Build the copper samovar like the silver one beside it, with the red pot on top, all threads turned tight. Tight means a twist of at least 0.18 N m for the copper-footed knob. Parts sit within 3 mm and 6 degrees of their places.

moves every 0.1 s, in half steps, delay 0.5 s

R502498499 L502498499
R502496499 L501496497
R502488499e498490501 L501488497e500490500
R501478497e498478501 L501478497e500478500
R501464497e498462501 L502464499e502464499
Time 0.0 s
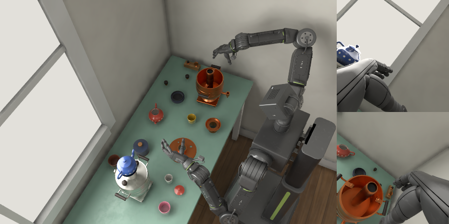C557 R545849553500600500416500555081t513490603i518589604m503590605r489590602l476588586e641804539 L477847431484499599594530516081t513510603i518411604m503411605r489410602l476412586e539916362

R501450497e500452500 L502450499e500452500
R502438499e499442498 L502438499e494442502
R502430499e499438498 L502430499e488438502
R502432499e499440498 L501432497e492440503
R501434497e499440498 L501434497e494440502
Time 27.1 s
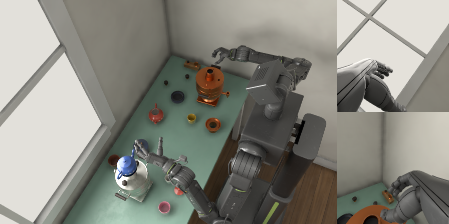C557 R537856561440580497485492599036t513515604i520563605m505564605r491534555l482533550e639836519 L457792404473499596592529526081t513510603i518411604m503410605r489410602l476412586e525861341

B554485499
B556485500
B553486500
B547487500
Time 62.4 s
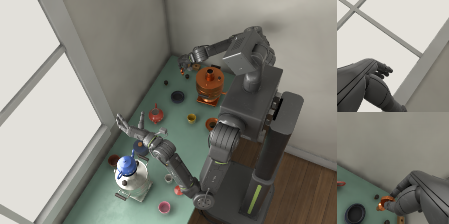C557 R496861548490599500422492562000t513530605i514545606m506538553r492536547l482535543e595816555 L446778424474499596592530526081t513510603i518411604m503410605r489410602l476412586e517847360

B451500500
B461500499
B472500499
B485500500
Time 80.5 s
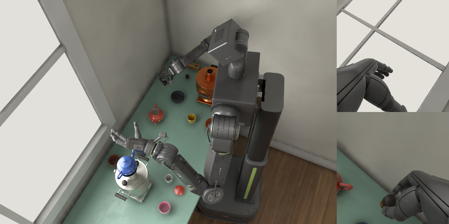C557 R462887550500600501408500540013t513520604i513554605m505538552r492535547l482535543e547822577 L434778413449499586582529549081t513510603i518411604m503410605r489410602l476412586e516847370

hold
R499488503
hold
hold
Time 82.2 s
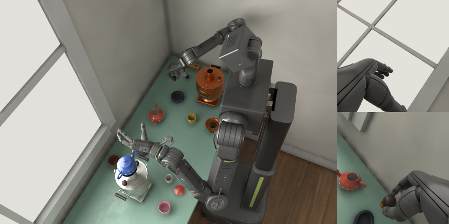C557 R485867540500600501404500529013t512521604i513554605m505538552r492536547l482535542e579812562 L445778409459499591587530539081t513510603i518411604m503410605r489410602l476412586e522847356

B488509489
hold
hold
hold
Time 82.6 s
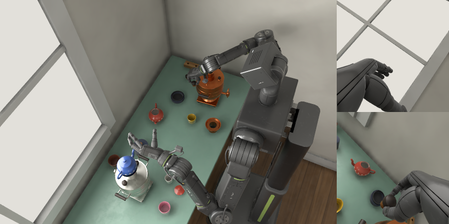C557 R510867529501600501408500540013t512521604i513554605m505538552r492536547l482535542e604812542 L454778404470498596591529529081t513510603i518411604m503410605r489410602l476412586e525847343

hold
hold
R510490503500492500500
R513490514500484500500
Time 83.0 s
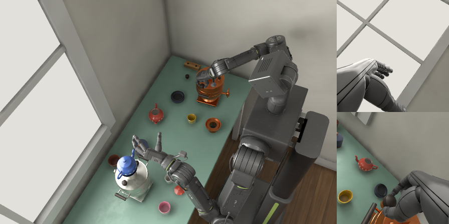C557 R516868526501600501409500542013t512521604i513554605m505538552r492536547l482535542e608812538 L457778403473498596592529526081t513510603i518411604m503410605r489410602l476412586e525847341

R515490526500470500500
R516492528500462500500
R517494526500454500500
R516496522500452500500
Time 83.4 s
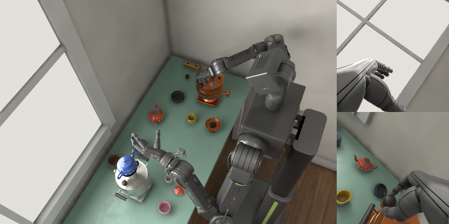C557 R515868527501600500409500542013t512521604i513554605m505538552r492536547l482535542e608812539 L456778403473499596592529526081t513510603i518411604m503410605r489410602l476412586e525847341

R515498518500450500500
R512500517500450500500
R512502515500450500500
R511504513500450500500t502515496
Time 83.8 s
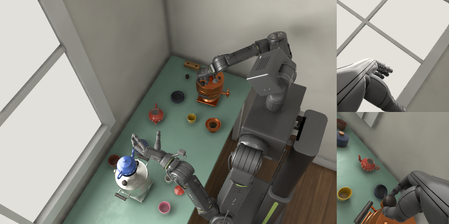C557 R517867531501600501404501528013t512521604i513554605m505538552r492536547l482535542e612806540 L456778404473499596592529526081t513510603i518411604m503410605r489410602l476412586e525847341

R511506513500450500500
R510508511500450500500
R512512511500450500500
R512514511500450500500
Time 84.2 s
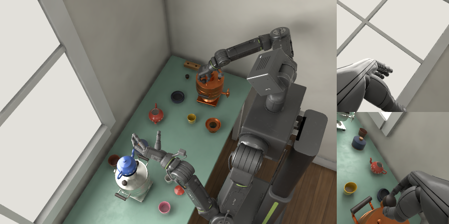C557 R519867534502600501400502501013t512521604i513554605m505538552r492536547l482535542e614802541 L456778403473499596592529526081t513510603i518411604m503410605r489410602l476412586e525847341

R510516511501450502500
R512518511500452500500
R512518511500460500500
R511514509500468500500
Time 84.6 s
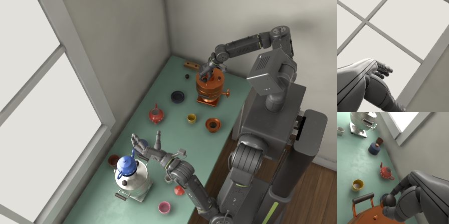C557 R521868536502600501403502474013t512521604i513554605m505538552r492536547l482535542e613802541 L456778404473499596592529526081t513510603i518411604m503410605r489410602l476412586e525847341

R508510506501480502500
hold
hold
hold
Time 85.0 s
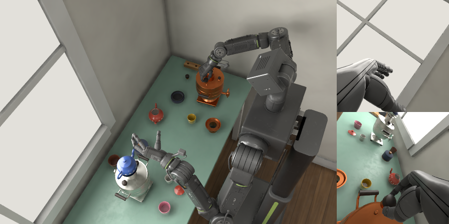C557 R523871538501600501414502450013t512521604i513554605m505538552r492536547l482535542e610805541 L456778404473499596592529526081t513510603i518411604m503410605r489410602l476412586e525847341

hold
hold
R502500499498500501500
R503504501
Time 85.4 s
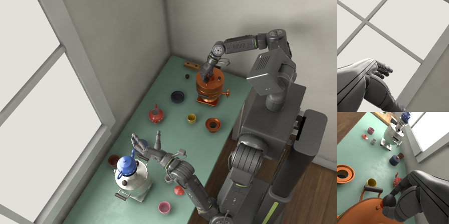C557 R524873539501600501420501440013t512521604i513554605m505538552r492536547l482535542e609806541 L456778404473499596592529526081t513510603i518411604m503410605r489410602l476412586e525847341

R501510504496500499500
R501512504
R501510502
R500506500
R502504499
R501504497
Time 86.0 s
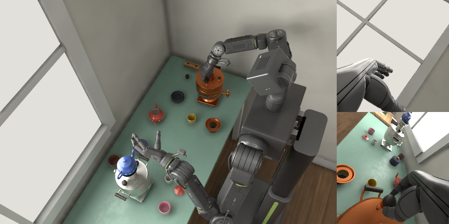C557 R524873540500600501420501440013t512521604i513554605m505538552r492536547l482535542e609806540 L456778403473499596592529526081t513510603i518411604m503410605r489410602l476412586e525847341

R501504497
R501504497
R501504497
R501506497
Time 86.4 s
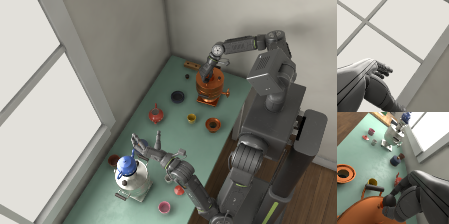C557 R524875540501600499420500440013t512521604i513554605m505538552r492536547l482535542e608808540 L456778404473499596592529526081t513510603i518411604m503410605r489410602l476412586e525847341

R501510497
R501512497
R502510499
R502508499
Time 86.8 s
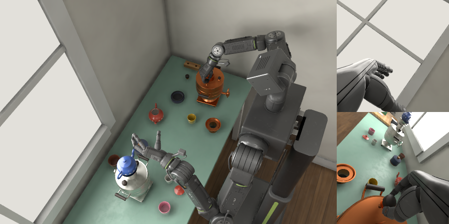C557 R524876540501600499420500440013t512521604i513554605m505538552r492536547l482535542e608808540 L456778403473499596592529526081t513510603i518411604m503410605r489410602l476412586e525847341

R502506499
hold
R501504497
hold
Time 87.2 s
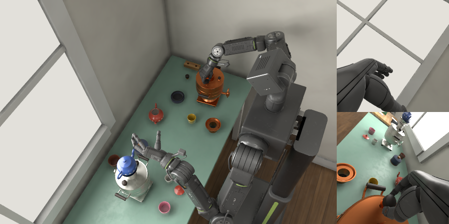C557 R523878540501600499420500440013t512521604i513554605m505538552r492536547l482535542e608809540 L456778403473499596592529526081t513510603i518411604m503410605r489410602l476412586e525847341

hold
hold
R504498499
hold
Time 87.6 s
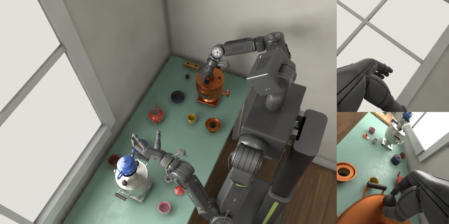C557 R523879540501600499420500440013t512521604i513554605m505538552r492536547l482535542e607809540 L456778403473499596592529526081t513510603i518411604m503410605r489410602l476412586e525847341

hold
Rt501508498i501492498m500500501r500500501l500500501
Rt500496500i500504500m500500502
Rt498495500i501504500r500499502l500499502
Rt493497500i506502500m500500502r500499502
Rt488501500i512498500m500500502r500499502l501499502
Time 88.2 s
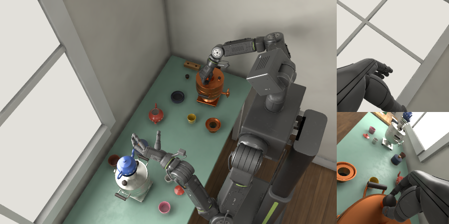C557 R523879540501600499420500440013t512521604i513555605m505538552r492536547l482535542e607810540 L456778403473499596592529526081t513510603i518411604m503410605r489410602l476412586e525847341

Rt486506500i514494500r500500502
Rt490508500i509493500m500500502
Rt499510500i501490499
Rt509514499i494486496r500500501l500500501
Rt513515498i492484494
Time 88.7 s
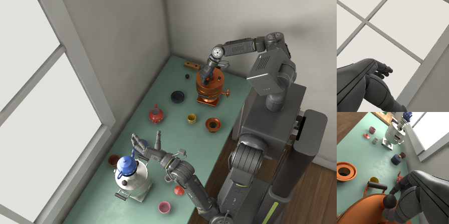C557 R524879540501600499420500440018t506517604i518558606m505538555r492535550l481534545e608810540 L456778404473499596592529526081t513510603i518411604m503410605r489410602l476412586e525847341

Rt514509499i493488495
Rt513509499m500500501
Rt513509498i492489495
Rt513511497i492488494
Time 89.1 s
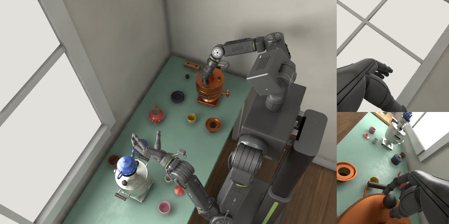C557 R524879540501600499420500440004t499527604i526549605m505538557r492535551l482533546e608810540 L456778404473499596592529526081t513510603i518411604m503410605r489410602l476412586e525847341

Rt513512496r500500501
Rt513513496i493487494
Rt513515495
Ri496485494
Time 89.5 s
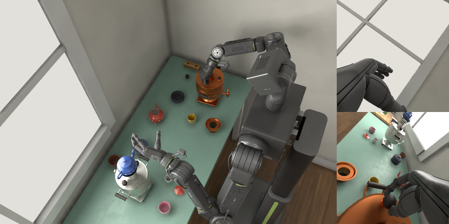C557 R524879540501600499420500440006t501525604i525549605m505538557r492535552l482533546e607810540 L456778404473499596592529526081t513510603i518411604m503410605r489410602l476412586e525847341

hold
Rt502499500i498501500
Rt500496500i498504500
Rt499495500i499504500
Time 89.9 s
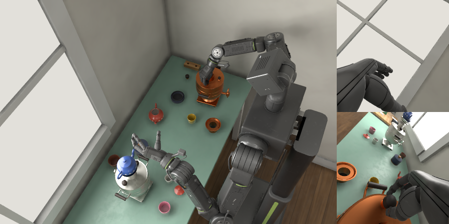C557 R523879540501600499420500440012t508522604i517554606m505538558r492535552l482533546e607810540 L456778403473499596592529526081t513510603i518411604m503410605r489410602l476412586e525847341

Rt496497500i504502500
Rt490501500i510499500
Rt486505500i513495500
Rt487507500i511493500
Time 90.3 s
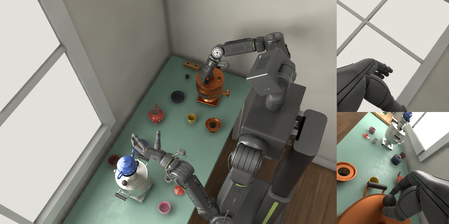C557 R524879540501600499420500440015t512520605i513556606m505538558r492535552l482533546e608810540 L456778403473499596592529526081t513510603i518411604m503410605r489410602l476412586e525847341

Rt496509499i505492499
Rt506513499i497488497
Rt512516498i491485495
Rt514509499
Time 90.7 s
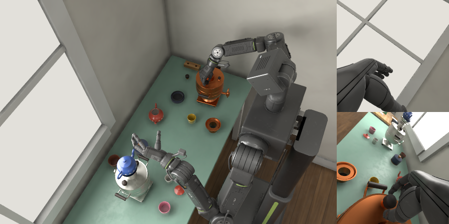C557 R524879540501600499420500440017t503518605i522557606m505538558r492535552l482533546e608810540 L456778404473499596592529526081t513510603i518411604m503410605r489410602l476412586e525847341

Rt513509499
Rt513509498i494488495
Rt512511498
Rt513512496i494487494
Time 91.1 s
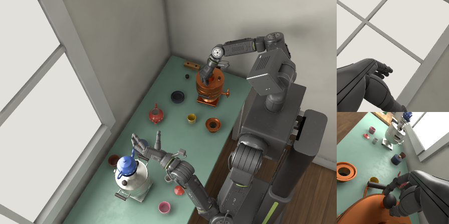C557 R524879540501600499420500440004t499527604i526548605m505538558r492535552l482533546e608810540 L456778404473499596592529526081t513510603i518411604m503410605r489410602l476412586e525847341

Rt512514496i494487494
Rt512515495
Rt511516495i496485494
hold
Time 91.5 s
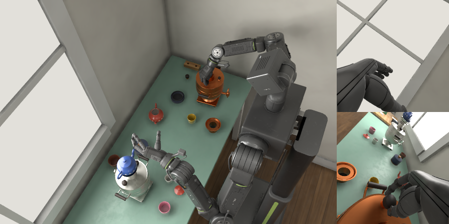C557 R523879540501600499420500440008t503524605i522550606m505538558r492535552l482533546e607810540 L456778403473499596592529526081t513510603i518411604m503410605r489410602l476412586e525847341

Rt503499500i496500500
Rt501497500i498503500
Rt500495499i499505499
Rt498497499i502503499
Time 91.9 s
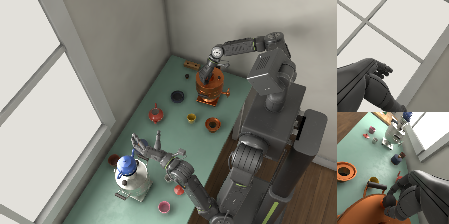C557 R523879540501600499420500440012t509521605i516554606m505538558r492535552l482533546e607810540 L456778403473499596592529526081t513510603i518411604m503410605r489410602l476412586e525847341

Rt493499500i508500500
Rt487504500i512496500
Rt486507500i513493500
Rt492508500i508492500
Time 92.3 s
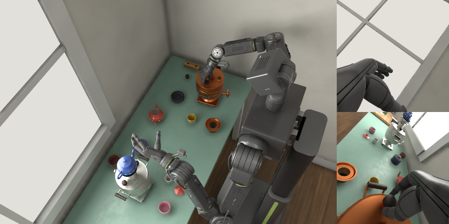C557 R524879540501600499420500440017t512518605i512557606m505538558r492535552l482533546e608810540 L456778403473499596592529526081t513510603i518411604m503410605r489410602l476412586e525847341

Rt501511500i500490499
Rt510514499i493486496
Rt512515498i491485495
Rt514509499i493488496
